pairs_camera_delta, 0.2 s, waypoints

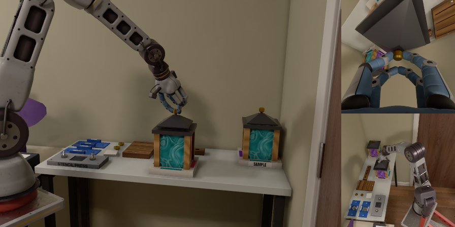R 28 -25 1222, 37 73 58, -73 -15 66, 15, tips 18 -15 146, 18 16 146, -18 4 142, -18 -6 142. Base. Camera 470, 1 -98 -20

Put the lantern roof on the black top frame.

position x=-1 y=+10 z=+2 rotation rx=+0.0 ry=-0.2 rz=+0.0 grip=-15 thumb thumb_x=+0 thumb_y=+24 thumb_z=-12 index index_x=+0 index_y=-34 index_z=-19 middle middle_x=+0 middle_y=-23 middle_z=-15 ring ring_x=+0 ring_y=+23 ring_z=-14 | base forward=+0 left=+0 turn_left=+0.0
